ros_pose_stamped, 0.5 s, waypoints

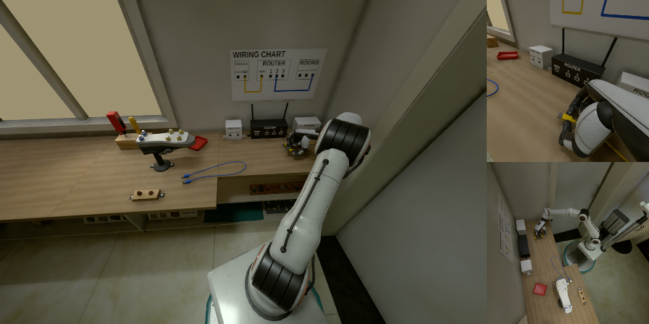R 539 -426 802, 3 47 -88, 100 -7 0, 0, tips 25 51 154, 26 81 155, 9 63 89, -14 61 79, -31 59 72. Base. Camera 15 119 1424, 64 -30 -71, -42 -91 0
pose: {position: {x: 0.5387, y: -0.4262, z: 0.8021}, orientation: {x: -0.708, y: -0.664, z: -0.177, w: 0.163}}
gripper: {position: 0.0000}
thumb: {thumb_x: 0.0247, thumb_y: 0.0510, thumb_z: 0.1539}
index: {index_x: 0.0259, index_y: 0.0809, index_z: 0.1550}
middle: {middle_x: 0.0092, middle_y: 0.0635, middle_z: 0.0892}
ring: {ring_x: -0.0140, ring_y: 0.0606, ring_z: 0.0794}
little: {little_x: -0.0312, little_y: 0.0592, little_z: 0.0721}
base: {forward: 0.0000, left: 0.0000, turn_left: 0.000}

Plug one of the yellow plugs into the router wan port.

pose: {position: {x: 0.5380, y: -0.4263, z: 0.8084}, orientation: {x: -0.708, y: -0.663, z: -0.175, w: 0.167}}
thumb: {thumb_x: 0.0274, thumb_y: 0.0687, thumb_z: 0.1447}
index: {index_x: 0.0289, index_y: 0.0666, index_z: 0.1469}
middle: {middle_x: 0.0092, middle_y: 0.0635, middle_z: 0.0891}
ring: {ring_x: -0.0142, ring_y: 0.0612, ring_z: 0.0790}
little: {little_x: -0.0304, little_y: 0.0586, little_z: 0.0730}
base: {forward: -0.0002, left: -0.0001, turn_left: 0.000}
